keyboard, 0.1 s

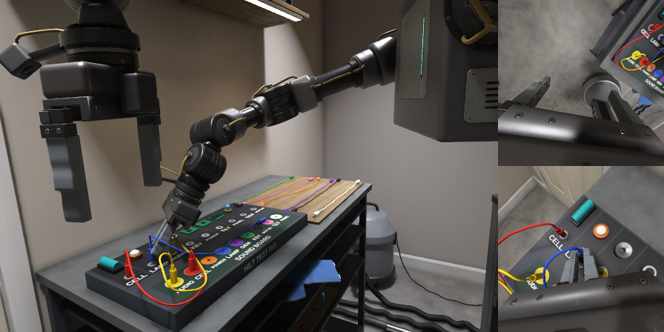R -213 292 637, -53 82 -21, -36 0 93, 11. L -138 79 320, 0 100 0, 25 0 97, 110. Base. Camera 364, -1 19 98, 100 5 0

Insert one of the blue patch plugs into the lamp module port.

R> f3 w1 x11
